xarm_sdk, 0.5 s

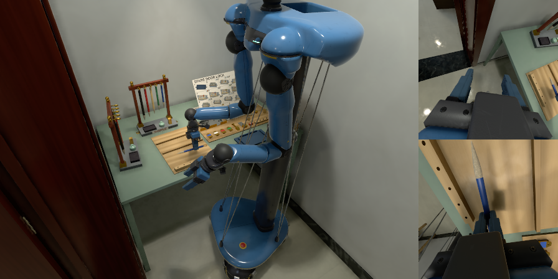R 309 -226 865, -5 12 -99, 16 -98 -13, 10. L 421 222 1063, 62 -23 -75, -23 -97 11, 62. Base. Camera 490 962 1851, -17 -77 -61, -97 23 -1
right.set_servo_cartesian([308.6, -226.1, 865.4, -172.6, 1.9, 9.5])
right.set_gripper_position(90)
left.set_servo_cartesian([420.7, 221.7, 1063.3, 171.5, -41.0, -7.6])
left.set_gripper_position(558)
base.move(0.0, 0.0, 0.0)

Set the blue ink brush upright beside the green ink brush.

right.set_servo_cartesian([344.1, -238.0, 884.3, -161.4, 6.0, -7.1])
right.set_gripper_position(0)
left.set_servo_cartesian([420.5, 221.6, 1063.5, 171.5, -41.0, -7.6])
left.set_gripper_position(554)
base.move(0.1, 0.1, 0.0)
